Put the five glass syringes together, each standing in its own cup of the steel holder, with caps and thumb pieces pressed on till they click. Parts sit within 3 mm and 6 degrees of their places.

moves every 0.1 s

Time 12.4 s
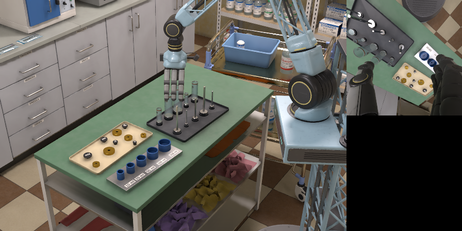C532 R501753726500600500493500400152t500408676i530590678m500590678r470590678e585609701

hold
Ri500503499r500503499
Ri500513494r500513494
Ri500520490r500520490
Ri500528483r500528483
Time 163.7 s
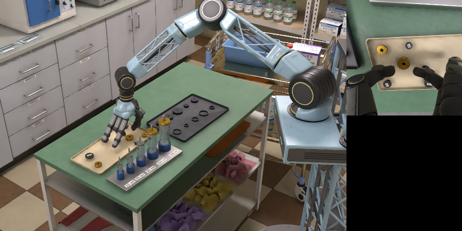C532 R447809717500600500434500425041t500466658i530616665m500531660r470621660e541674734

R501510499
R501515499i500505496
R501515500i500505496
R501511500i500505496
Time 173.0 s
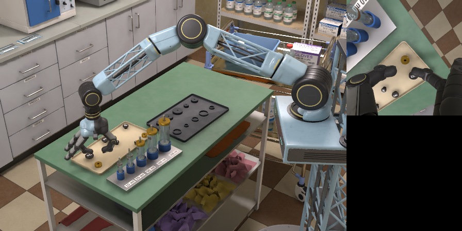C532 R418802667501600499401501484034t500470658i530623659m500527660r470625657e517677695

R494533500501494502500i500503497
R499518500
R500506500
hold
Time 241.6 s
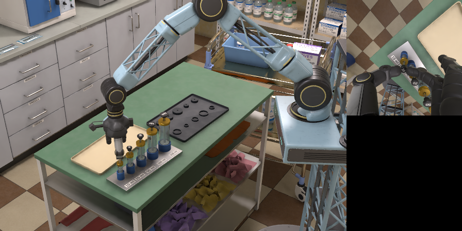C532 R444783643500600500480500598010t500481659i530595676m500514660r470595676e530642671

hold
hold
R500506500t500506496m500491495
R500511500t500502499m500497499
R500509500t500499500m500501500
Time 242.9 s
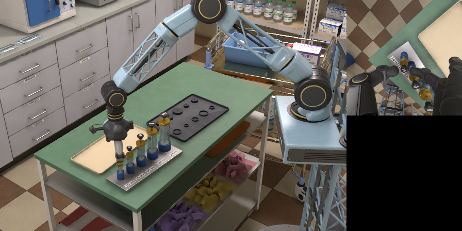C532 R444786643500600500480500598025t500475658i530617664m500523660r470617663e529643671

Rr500507494
Ri500505496
Rr500502498
R500497500
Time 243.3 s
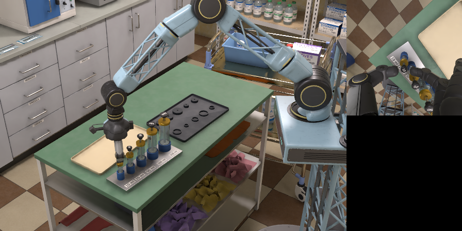C532 R444786643500600500480500598026t500475658i530625657m500523660r470624658e529643671

R500484500
R500469500
R501457500e517480503
R501452500e519479504
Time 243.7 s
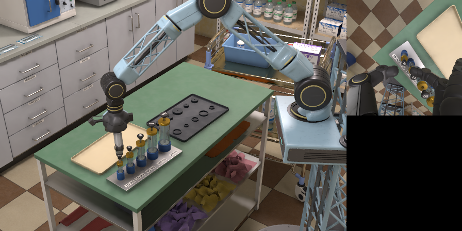C532 R444777643500600500480500598026t500475658i530625657m500523660r470624657e534637671

R500450501e519479502
R499451500e518481500
R500459500e514485500
R500470500e510490500
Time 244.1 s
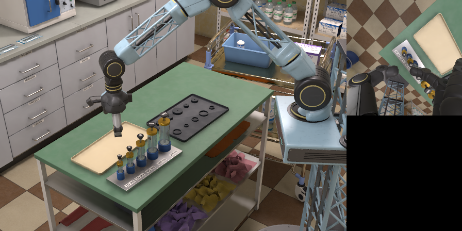C532 R444756643500600500480500598026t500475658i530625657m500523660r470624657e542629672

R500484500
hold
hold
hold
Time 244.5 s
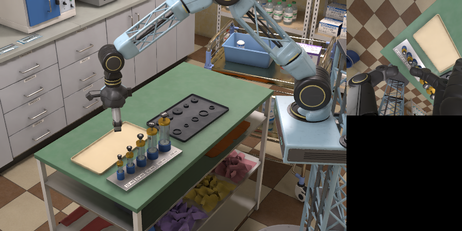C532 R444750643500600500480500598026t500475658i530625657m500523660r470624657e543627671

hold
hold
hold
hold
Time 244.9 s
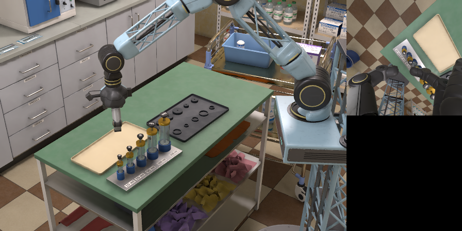C532 R444750643500600500480500598026t500475658i530625657m500523660r470624657e543628671

hold
hold
hold
hold
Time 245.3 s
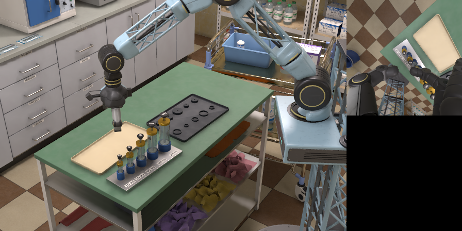C532 R444750643500600500480500598026t500475658i530625657m500523660r470624657e543628671

done
